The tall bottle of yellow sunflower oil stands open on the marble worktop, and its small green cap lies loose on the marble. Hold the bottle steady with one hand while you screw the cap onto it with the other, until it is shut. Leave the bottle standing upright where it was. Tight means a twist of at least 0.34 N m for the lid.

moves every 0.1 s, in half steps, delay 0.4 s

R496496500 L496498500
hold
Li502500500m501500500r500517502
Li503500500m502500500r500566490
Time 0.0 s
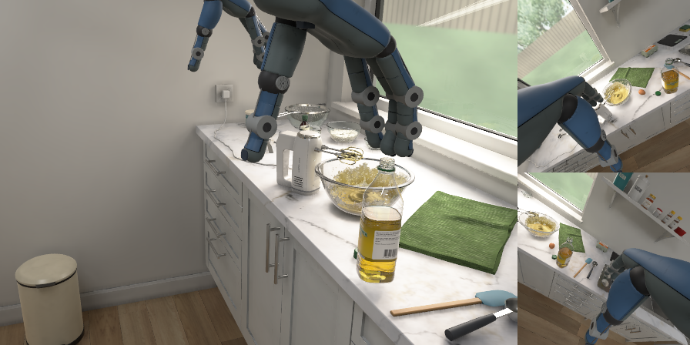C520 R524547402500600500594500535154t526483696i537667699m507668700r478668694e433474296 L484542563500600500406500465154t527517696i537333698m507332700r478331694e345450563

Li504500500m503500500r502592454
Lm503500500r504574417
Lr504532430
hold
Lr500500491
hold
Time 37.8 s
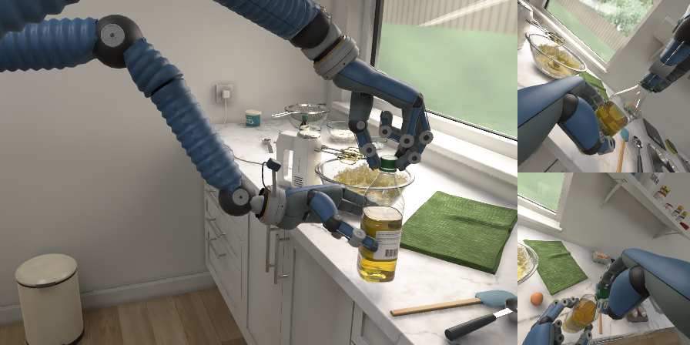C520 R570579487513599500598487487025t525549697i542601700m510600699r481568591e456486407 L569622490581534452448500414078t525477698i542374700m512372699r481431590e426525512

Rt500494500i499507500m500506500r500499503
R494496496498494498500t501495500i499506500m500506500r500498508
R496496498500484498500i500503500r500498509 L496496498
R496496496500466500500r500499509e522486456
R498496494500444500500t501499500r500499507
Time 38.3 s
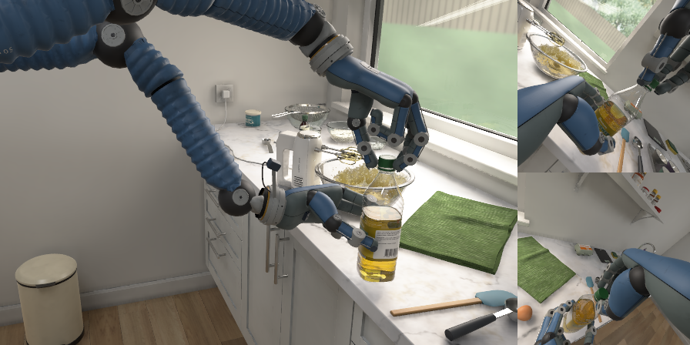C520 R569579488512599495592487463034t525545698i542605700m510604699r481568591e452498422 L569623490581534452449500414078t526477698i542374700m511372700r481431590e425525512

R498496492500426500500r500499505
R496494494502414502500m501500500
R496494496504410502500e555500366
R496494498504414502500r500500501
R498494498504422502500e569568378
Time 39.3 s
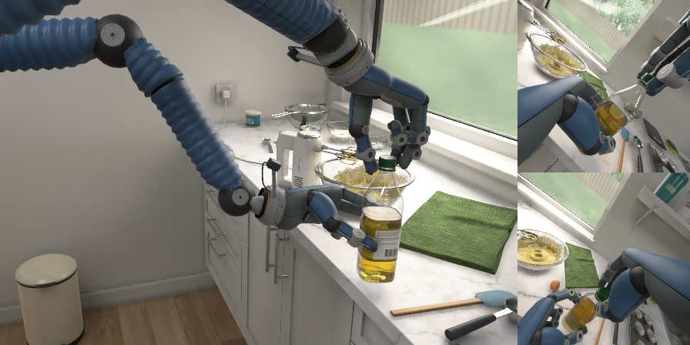C520 R569580488512599504589487543043t527541698i542610700m511609699r482565607e462485389 L569623490581534452449500414078t526477698i542374700m511372700r481431590e425525512

R502496496504442502500
R500496496504444502500
R498498494504450502500
R494500496504460502500
R492500498502474500500
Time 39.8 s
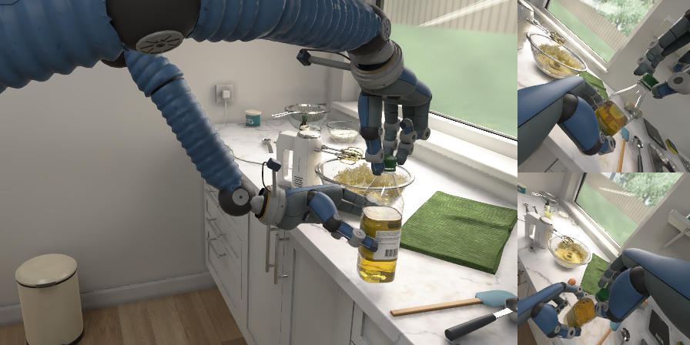C520 R570579488509599509562487577043t527541698i542610700m511609699r482565607e472502374 L569623490581534452449500414078t526477698i542374700m511372700r481431590e425525512

R492500498 L496496500
R492498500500498500500
hold
hold
hold
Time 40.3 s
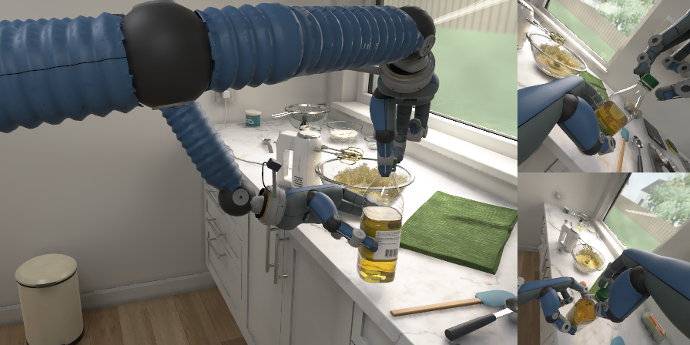C520 R570579487505599513535486593043t527541698i542610700m511609699r482565607e475517378 L569623490581534452449500414078t526477698i542374700m511372700r481431590e425525512

hold
R492494502 L496496502
hold
hold
R492496500
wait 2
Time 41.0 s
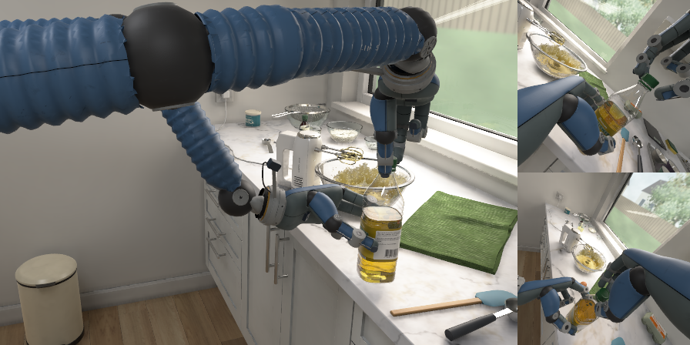C520 R570579487505599513535486593043t527541698i542610700m511609699r482565607e475517379 L569623490581534452449500414078t526477698i542374700m511372700r481431590e425525512

R496498502t500504500i500494499m500495500
R498498504
Rt500504500i500495500m500495500
R496496504500502500500t500503500i500497500m500495500
R494494502500516498500t500498500i500496500m500495500
R494496502500530498500i500496500m500495500e502492490
R494496502500544498500i500496500m500495500
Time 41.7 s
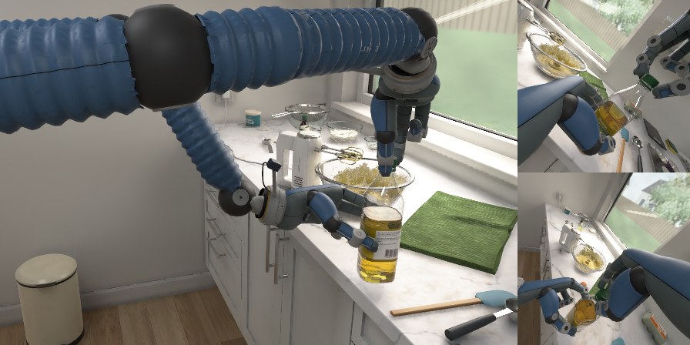C520 R571580488505599513535486593036t527544698i542605699m511605699r482565607e475518381 L569623490581534452449500414078t526477698i542374700m511372700r481431590e425525512

R492496502500552498500i500496500m500495500
R492494504500556498500i499501500m500495500
R490494504500558498500t500502500i499500500m499500500e478432526
R490496504500558498500t501514497i499495498m499495497r500500497e472434546
R490496502500558498500t502525494i499488497m499490495r500500495e470440566
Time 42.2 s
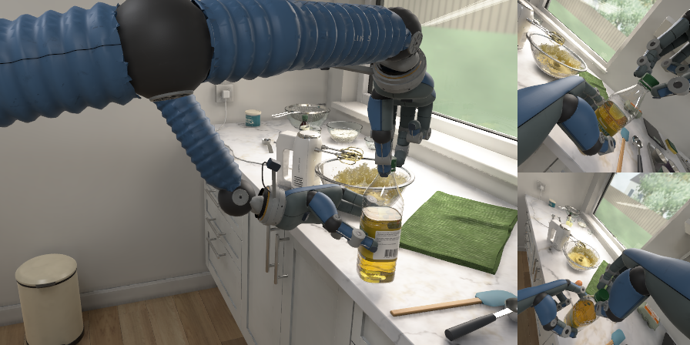C520 R571580488506599512548487587031t527542698i542599700m511597699r482565607e475514377 L569623490581534451448500414078t526477698i542374700m511372699r481431590e425525512

R490494502498558498500t504531491i498485495m499487494r500500495e466448586 Lt500480498
R492494504498564498500r500500495e462462604
R492494504496572498500i497484495m499486494r500500495
R494494506496576498500r500501495
R492492506496572498500r500501496
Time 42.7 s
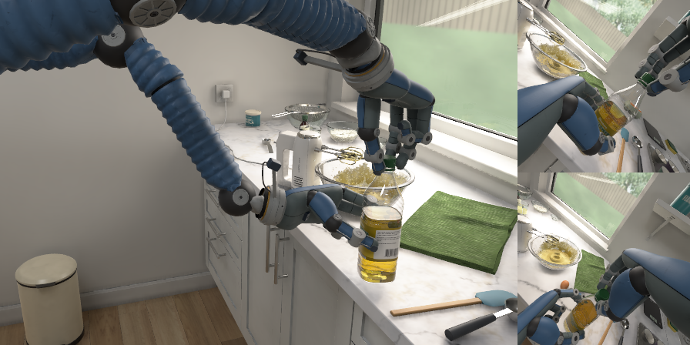C520 R571580489511599509582486556026t525545697i542598699m511594699r482565603e469496378 L569623490581534451448500414078t527477698i542374700m511372700r481431590e425525513

R492494506496562498500t504530492r500501496
R492494504496540498500t504530491r500501496
hold
Rr500502497
hold
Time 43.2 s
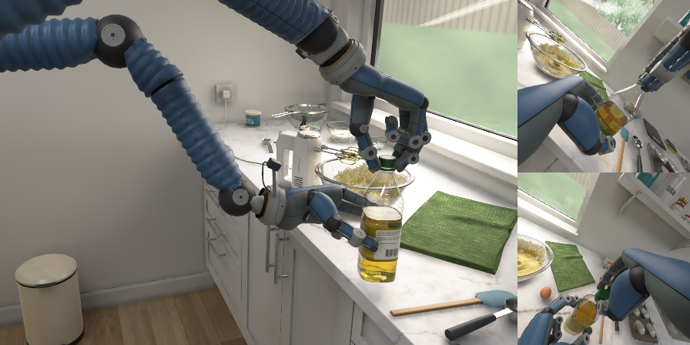C520 R571580488513599503599487509025t526545697i542598699m510593699r482566595e459486398 L569623490581534451448500414078t527477698i542374700m511372700r481431590e425525513

hold
R496494500500504498500
R496494502500524498500
R496494502500544500500
R494494504500550500500
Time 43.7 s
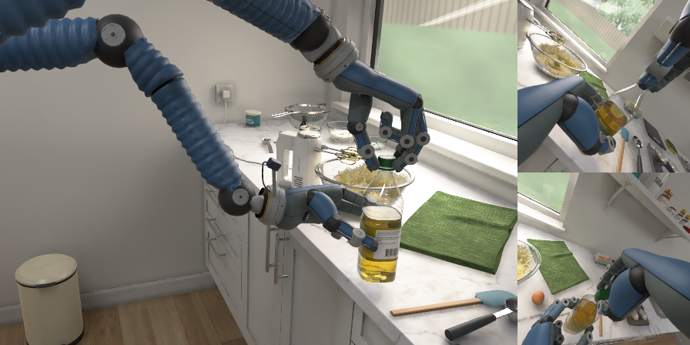C520 R570580489514599499599486497024t526545697i542598700m510594699r481568590e456488407 L569623490581534451448500414078t527477698i542374700m511372700r481431590e425525513

R490494504498542500500
R490494502498534498500 Lt498481497i500510499
R490494498498528498500
R490494496498528498500
R488494496498522498500
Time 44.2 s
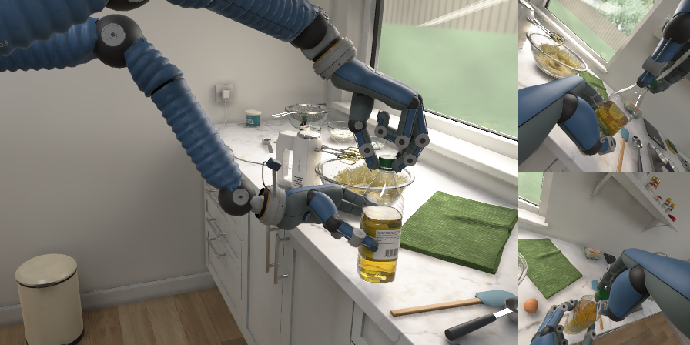C520 R571580489512599497596487475025t526545697i542598700m510594699r481568590e455493415 L569623490581534451448499414078t527477698i542374700m511372700r481431590e425525513

R488496496
hold
hold
Rt504528492m500488495r500501500
R490494492500500500500t502514497i499492498m500494498
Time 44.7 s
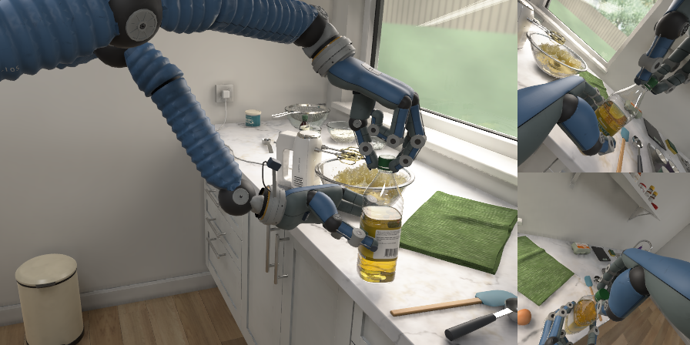C520 R570580489512599494589487457024t526545697i542598700m510594699r481568590e452506427 L569623490581534451449499414078t527477697i542374700m511372700r481431590e425525513

Rt500499500i500501500m499500500r500499500
Rt500499500i500502500m500501500r500499500
R488496494t500498500i500503500m500503500
Rt500497500i500503500m500504500
Rt501493500i500509500m500513500r500498505
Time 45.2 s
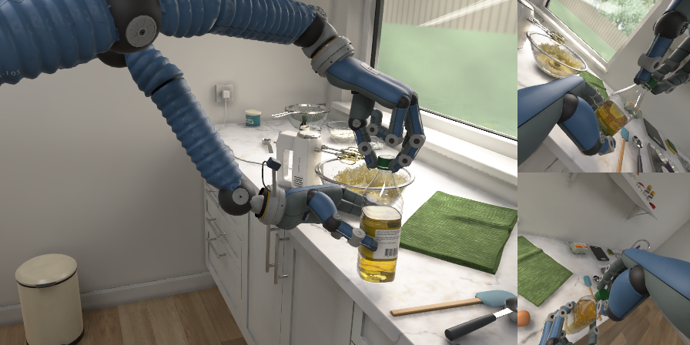C520 R570580489512599493589486456025t526545698i542598700m510594699r481569590e451508428 L569623490581534451448499414078t527477697i542374700m511372700r481431590e425525513

Rt501496500m501514499r500498508
Rt501500500m501511499r500498509
Rt500503500m501503500r500499509
Rm500499501r500499508
R492496494500494498500t500501500
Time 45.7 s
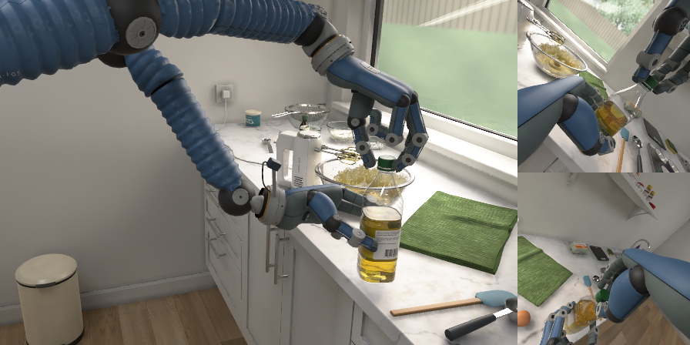C520 R570580489512599493589486455042t526538698i542606700m510605700r482567593e451509429 L569623489581534451448499414078t526477697i542374700m511372700r481431590e425525512

R494496494500486498500
R494496494500478498500r500500501
R494494494502474500500e520476460
R494494494502464500500
R496494496502450502500
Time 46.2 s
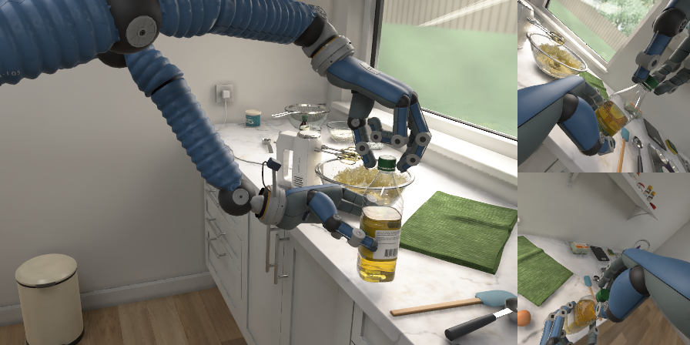C520 R570580489512599493589486457044t526540698i542609700m511610700r482565606e451508429 L569623490581534451449500414078t526477697i542374700m511372700r481431590e425525512

R496494494502438502500
R494492494502426502500e540466392
R494492494502418502500e549486378
R494492496502416502500e557516376
R496494496504418502500e565550378
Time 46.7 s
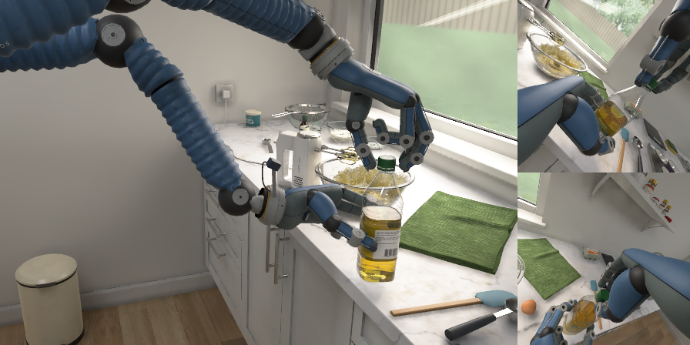C520 R570580489514599495596485476044t526540698i542609700m511610700r482565606e454494417 L569623490581534451449500414078t526477697i542374700m511372700r481431590e425525512

R498494496504428502500 Lt501481498m499510498
R500494496506438500500
R502494496504456500500
R500494498504474500500
hold
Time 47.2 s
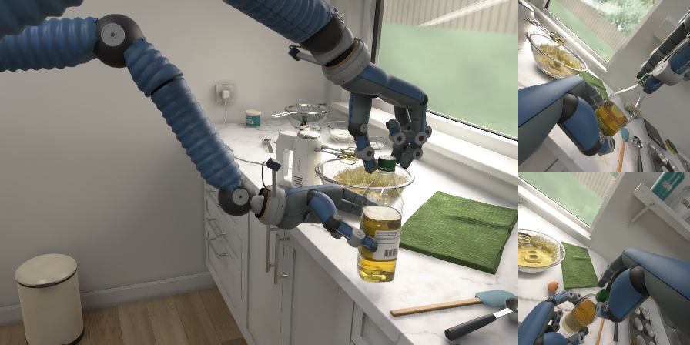C520 R569580489513599503592487538044t526540698i542609700m511610700r482565606e462486392 L569623490581534452449500414078t525477697i542374700m511372700r481431590e425525512

hold
hold
R496494500i500499500m500499500
R498496498t500504500i500494500m500495500
R500496498
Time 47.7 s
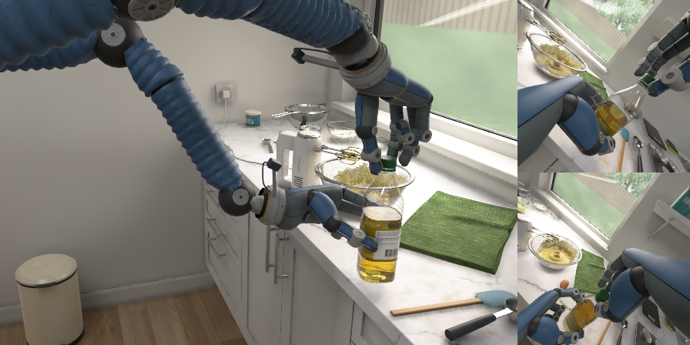C520 R570580489511599508579487560044t526540698i542609700m511610700r482565606e468494379 L569623490581534452449500414078t526477697i542374700m511372699r481431590e425525512

Rt500504500i500494500m501495500
R498496502500504500500t500504500i500494500m501495500
R494496504500522500500t500499500i500494500m500495500
R494498504500544500500i500494500m500494500e470468586
R492498506500564498500i499499500m500494500
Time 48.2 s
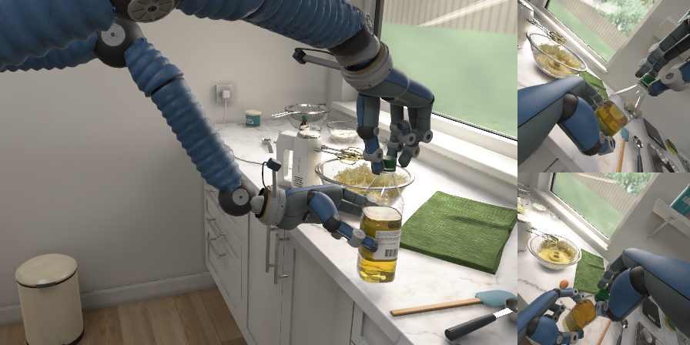C520 R571580488511599508579486559036t526543698i542605700m511606700r482565606e469495378 L569623490581534452449500414078t526477697i542374700m511372699r481431590e425525512

R492496506498576498500m500494500
R494494504496578496500t500502500i499498500m500499500
R494494504496578498500t501513498i499491498m499495498r500500498e465540636
R494494504496562498500t503525494i499486496m499490495r500500495
R492494504496538498500t505533490i498483494m499486493
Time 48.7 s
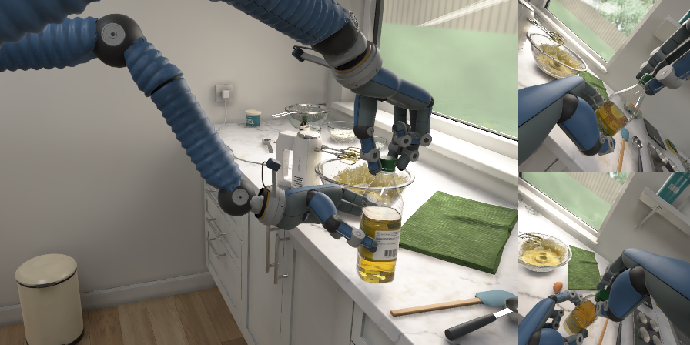C520 R571580488511599507589487543030t526542698i542598700m511598700r482565606e464488387 L569623490581534451448500414078t526477697i542374700m511372699r481431590e425525513

Rt507531491r500500495
R494492500t508532491i496483494m499484493r500500495
Rr500501495 L496496500
Rr500501496
Rr500501496
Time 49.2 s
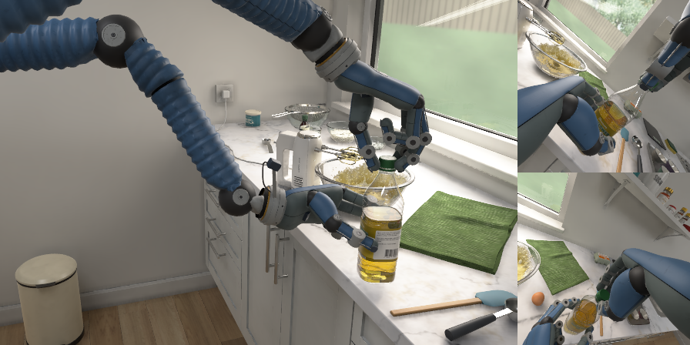C520 R571580489513599500599487496025t523545698i543595700m511596700r482565602e455487408 L569623490580534451448500414078t526478697i542374700m511372699r481431590e425525512

Rt509532490r500501496
hold
R496490496r500502497 L496496500
hold
hold
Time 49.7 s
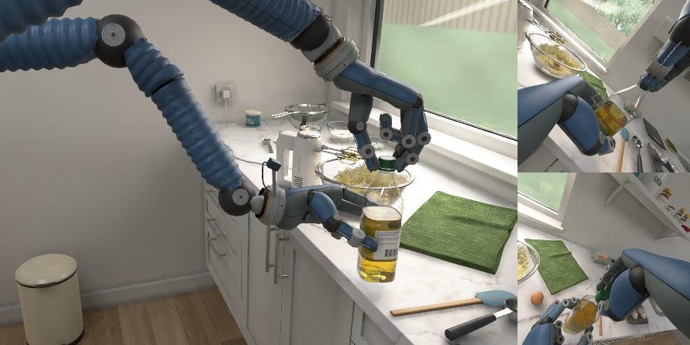C520 R571580489513599499599487495025t522545698i542595700m511596700r482566594e455487410 L569623490580534451448500414078t526478697i542374700m511372699r481431590e425525513

Rt510532491r500501499
hold
hold
R496490500500524498500
R496490500500544498500
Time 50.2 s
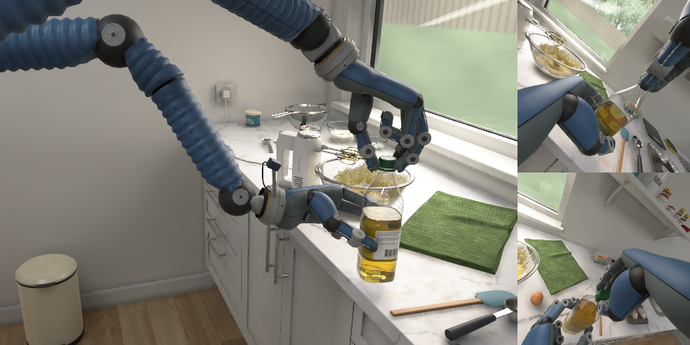C520 R571580488513599499599487495025t523545698i542595700m511596700r482568590e455487409 L569623490580534451448500415078t526477697i542374700m511372699r481431590e425525513

R492492502500552498500
R490492504498546498500
R490492502498538498500
R490492498498534498500t513533490 Lt502480498i498510499
R488492494498528498500
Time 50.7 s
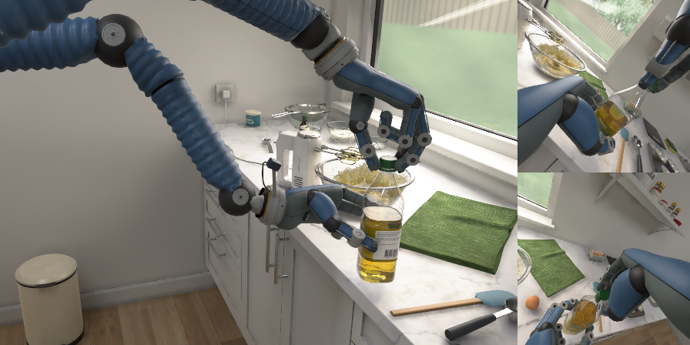C520 R571580488513599498597487481025t523545698i542595700m511596700r481569590e454489413 L569623489580534451448500415078t526477697i542374700m511372699r481431590e425525513

hold
R486492492t515533490m499483492
hold
hold
Rt517533490
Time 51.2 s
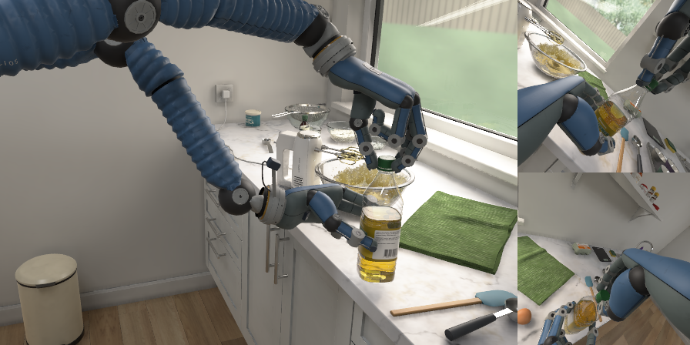C520 R571580489511599494590487458025t520545697i542594700m511596700r481569590e452504427 L569623490580534450447500415078t525477697i542374700m511372700r481431590e425525513

Rt513525494i498488496m499487494
Rt504509499i499496499m500495499
Rt500499500i500501500m500501500
Rt500498500i499502500m500502500 L496498500
Rt501498499i500503499m500503499
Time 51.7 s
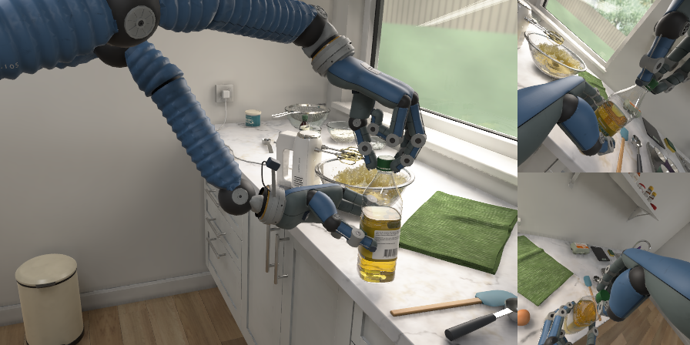C520 R570580489512599493589486457025t521545697i542594700m511596700r481569590e451506428 L569622490580534450447500415078t525477697i542374700m511372700r481431590e425525513

Rt500497499i500504499m500504499
Rt503493500i500514500m500511500r500497507
Rt504497501i500515500m500509500r500495510
Rt505501501i499509501r500496511
Rt503504500i500501500r500499509
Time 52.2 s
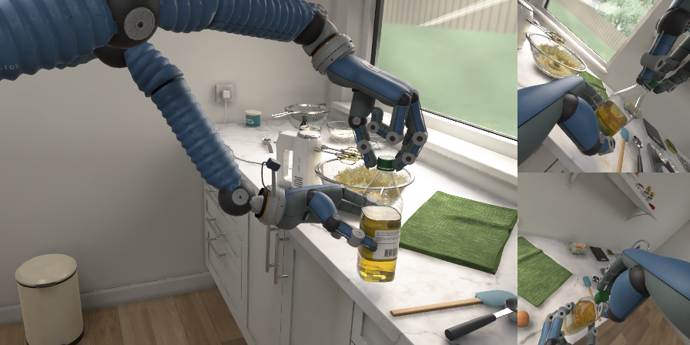C520 R570579489512599493589486456031t520541698i542597700m512599700r481569590e451507429 L569623490581534451448500414078t526477697i542374700m511372699r481431590e425525513

R492496494500498500500i500498500
R494496496500490500500t501501500i500498500r500501504
R496496496502480500500
R494496496502468498500r500500501
R494496496502456500500e520442434
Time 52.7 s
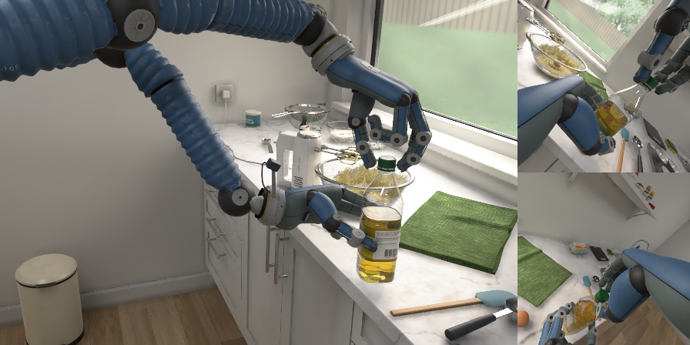C520 R570579488512599493589486456045t525540698i542611700m512609700r482564604e451507429 L569623490581534452448500414078t526478698i542374700m511372699r481431590e425525512

R494494496502446500500 L498496500
R496494496502434502500
R496494496502424502500e540464390
R494494496502418502500
R494494496504416502500
